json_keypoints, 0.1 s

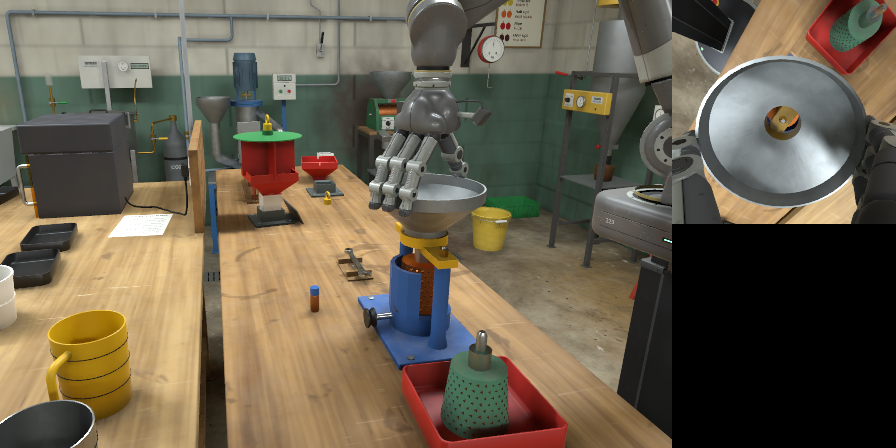R 513 -116 260, 0 0 -100, 90 43 0, 152, tips 0 -111 163, 30 102 170, 0 105 168, -30 101 171. Camera 982 648 486, -35 -89 -30, -93 37 0
{"arm": {"points": [513.1, -116.0, 380.1, 435.2, -152.8, 260.1, 590.8, -78.6, 260.1], "thumb": [0.0, -110.7, 163.2], "index": [30.3, 102.1, 170.4], "middle": [0.0, 105.4, 167.8], "ring": [-30.3, 101.4, 170.9]}}

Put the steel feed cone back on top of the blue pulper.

{"arm": {"points": [512.9, -116.2, 378.1, 435.1, -152.8, 258.0, 590.6, -78.6, 258.3], "thumb": [0.0, -109.3, 163.7], "index": [30.3, 102.1, 169.9], "middle": [0.0, 104.9, 167.8], "ring": [-30.3, 100.4, 170.9]}}
